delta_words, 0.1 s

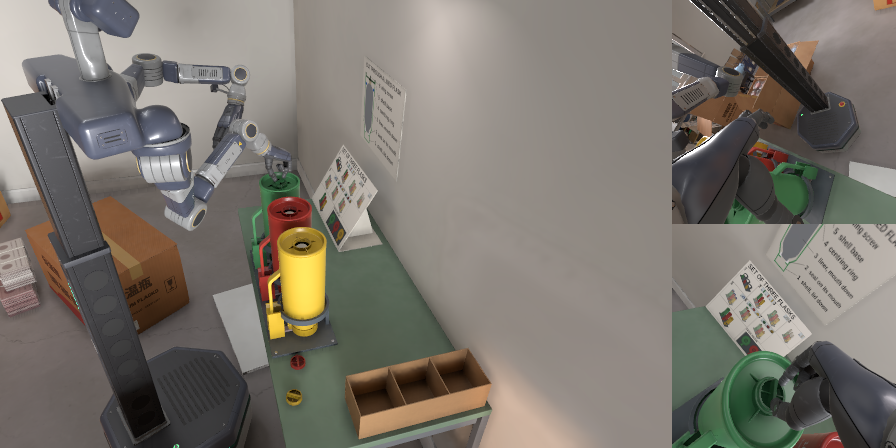R -181 776 1400, 3 100 1, 80 -3 59, 9, tips 15 30 124, 15 63 125, 7 43 73, -10 41 65, -21 39 59. L -363 718 1525, 10 99 3, 39 -6 92, 96, tips 15 36 106, 21 -130 107, 4 -131 108, -13 -131 105, -31 -125 84. Base. Camera 1779, 1 57 82, 100 -2 0

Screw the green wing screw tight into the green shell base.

R right 1 near 1 ccw 28 close 6t500501500i500498500m500500501r500500501l500500501 L left 1 tipaway 0i500500500m500500499r501500500l500500500 B500500500
